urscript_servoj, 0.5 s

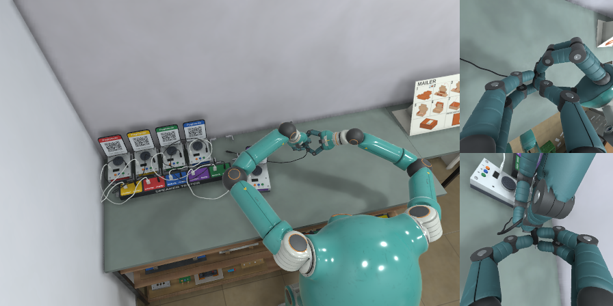R joints 73 54 -42 103 -105 48 -140, 595 -30 185, 45 71 -55, 77 1 64, 5, tips 0 -14 129, 12 9 132, -12 9 131. L joints 103 50 -67 92 -84 62 -33, 570 -15 202, 21 -52 -83, -16 -85 50, 0, tips 0 2 146, 12 -11 146, -12 -5 146. Torso joints 436. Base. Camera -256 503 1388, 58 -12 -80, -21 -98 -1
servoj([1.2733, 0.9402, -0.7324, 1.8052, -1.8246, 0.8380, -2.4460]) # right
rq_move(245) # right
set_thumb([0.000, -0.014, 0.129]) # right
set_index([0.012, 0.009, 0.132]) # right
set_middle([-0.012, 0.009, 0.131]) # right
servoj([1.7921, 0.8791, -1.1636, 1.5980, -1.4694, 1.0747, -0.5678]) # left
rq_move(255) # left
set_thumb([0.000, 0.002, 0.146]) # left
set_index([0.012, -0.011, 0.146]) # left
set_middle([-0.012, -0.005, 0.146]) # left
set_torso([0.436])
set_base([0.000, 0.000, 0.0000])

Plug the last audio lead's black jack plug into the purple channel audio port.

servoj([1.2727, 0.9408, -0.7318, 1.8047, -1.8227, 0.8377, -2.4473]) # right
rq_move(214) # right
set_thumb([0.000, -0.022, 0.129]) # right
set_index([0.012, 0.020, 0.131]) # right
set_middle([-0.012, 0.018, 0.131]) # right
servoj([1.7918, 0.8801, -1.1634, 1.5992, -1.4696, 1.0742, -0.5672]) # left
set_thumb([0.000, -0.010, 0.140]) # left
set_index([0.012, -0.003, 0.143]) # left
set_middle([-0.012, 0.004, 0.142]) # left
set_base([0.000, 0.000, -0.0002])
